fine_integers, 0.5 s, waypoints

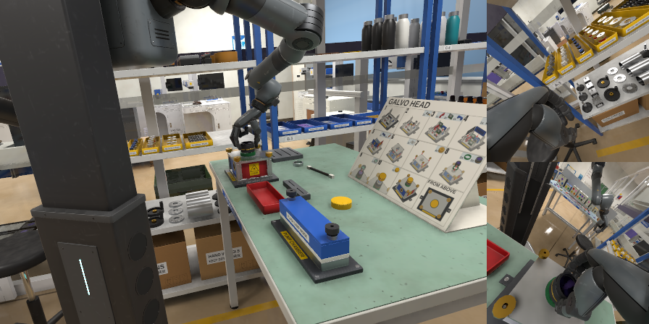R 465 -186 127, 0 0 -100, -45 89 0, 46, tips 16 15 123, 26 77 125, 6 76 124, -13 40 60. L 301 375 88, 0 -1 -100, -71 -70 1, 12, tips 16 -32 123, 25 -61 124, 6 -61 125, -13 -40 67. Base. Camera -588 -522 377, 91 31 -28, 30 -95 -8
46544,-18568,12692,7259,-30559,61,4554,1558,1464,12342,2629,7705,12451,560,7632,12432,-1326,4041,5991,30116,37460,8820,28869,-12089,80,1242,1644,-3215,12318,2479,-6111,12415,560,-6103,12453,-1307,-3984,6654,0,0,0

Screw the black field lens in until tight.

46529,-18462,12623,-7228,-30635,82,3223,1894,2862,12157,2584,7057,12398,560,7102,12346,-1334,4191,5786,30074,37508,8817,28871,-12086,84,1238,1642,-3226,12318,2461,-6118,12413,560,-6109,12450,-1320,-3983,6664,1,-1,1
